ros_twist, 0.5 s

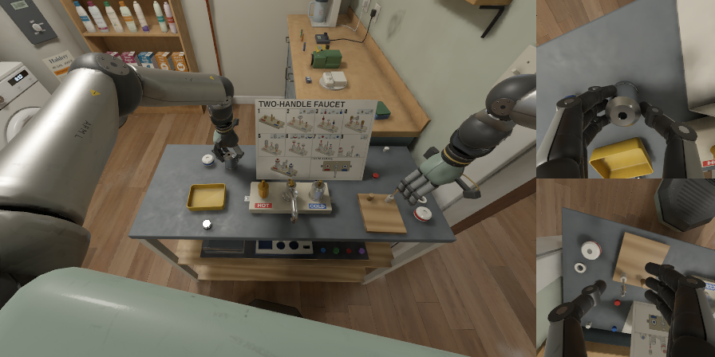R 544 -356 159, 0 0 -100, -49 87 0, 56, tips 0 -38 145, 23 36 147, 0 36 147, -23 35 147. L 663 274 52, 2 2 -100, -24 -97 -2, 41, tips 0 27 144, 23 -21 145, 0 -31 147, -23 -23 146. Base. Head 11 53. Camera 129 13 678, 59 12 -80, 19 -98 0

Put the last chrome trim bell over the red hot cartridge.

right_twist: {linear: {x: 0.000, y: 0.000, z: 0.000}, angular: {x: 0.00, y: 0.00, z: 0.00}}
right_gripper: {position: 0.056}
right_thumb: {thumb_x: 0.000, thumb_y: 0.000, thumb_z: 0.000}
right_index: {index_x: 0.000, index_y: 0.000, index_z: 0.000}
right_middle: {middle_x: 0.000, middle_y: 0.000, middle_z: 0.000}
right_ring: {ring_x: 0.000, ring_y: 0.000, ring_z: 0.000}
left_twist: {linear: {x: -0.097, y: -0.065, z: 0.100}, angular: {x: 0.00, y: 0.00, z: 0.00}}
left_gripper: {position: 0.026}
left_thumb: {thumb_x: 0.000, thumb_y: 0.000, thumb_z: 0.000}
left_index: {index_x: 0.000, index_y: 0.000, index_z: 0.000}
left_middle: {middle_x: 0.000, middle_y: 0.000, middle_z: 0.000}
left_ring: {ring_x: 0.000, ring_y: -0.002, ring_z: 0.000}
cmd_vel: {linear: {x: 0.000, y: 0.000}, angular: {z: 0.000}}
head: {pan: 0.00, tilt: 0.00}
